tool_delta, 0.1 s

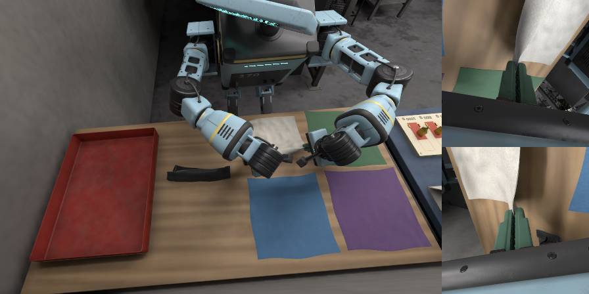R 85 660 351, -5 85 53, 19 53 -83, 3. L 287 666 384, -5 85 52, -28 -52 81, 3. Base. Camera 1597, -3 86 51, 100 4 0

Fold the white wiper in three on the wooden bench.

R498522507498500500502 L503482505502500500502 B500500500
